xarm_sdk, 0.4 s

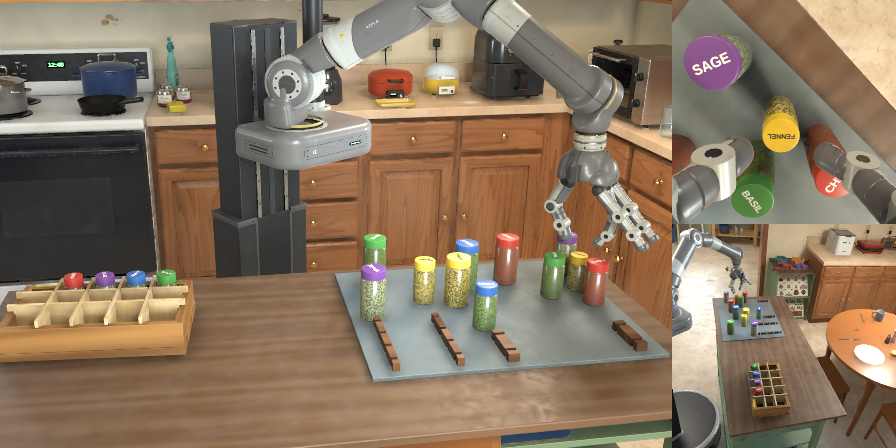R 720 189 128, 4 1 -100, 99 13 4, 44, tips 0 -35 176, 30 123 158, 0 32 178, -30 124 157. Base. Camera 1414 -1100 660, -69 63 -35, 67 74 0
arm.set_servo_cartesian([720.0, 188.6, 128.2, 177.6, -0.2, 97.4])
arm.set_gripper_position(245)
arm.move_thumb(0.0, -34.8, 176.1)
arm.move_index(30.3, 123.2, 158.4)
arm.move_middle(0.0, 32.4, 177.8)
arm.move_ring(-30.3, 124.5, 156.9)
base.move(0.0, 0.0, 0.0)

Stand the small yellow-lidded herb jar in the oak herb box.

arm.set_servo_cartesian([720.9, 187.6, 91.5, 177.5, -0.2, 97.5])
arm.set_gripper_position(247)
arm.move_thumb(0.0, -34.5, 176.1)
arm.move_index(30.3, 124.9, 156.8)
arm.move_middle(0.0, 32.5, 177.7)
arm.move_ring(-30.3, 124.0, 157.6)
base.move(-0.1, 0.0, 0.0)
